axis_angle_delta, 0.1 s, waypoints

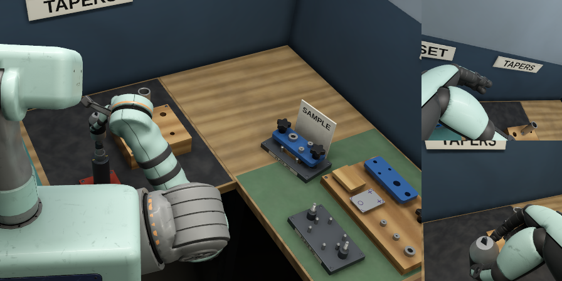R 455 -79 1076, 26 59 -77, 92 -40 0, 20, tips 12 16 105, 12 59 105, 5 38 53. L 438 158 1309, 24 -89 -40, -91 -35 23, 81, tips 13 10 103, 18 -89 104, 3 -89 105. Camera -492 -159 1900, 72 -13 -68, -11 -99 8

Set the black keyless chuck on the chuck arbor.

right position: 0.0 0.0 -0.5; rotation: 0.34 0.35 0.87 0.8; gripper: 0.4; thumb: 0.2 1.6 -0.3; index: 0.3 -1.4 -0.4; middle: 0.0 0.0 0.0
left position: 0.0 0.0 0.0; rotation: 0.02 -0.99 0.13 0.2
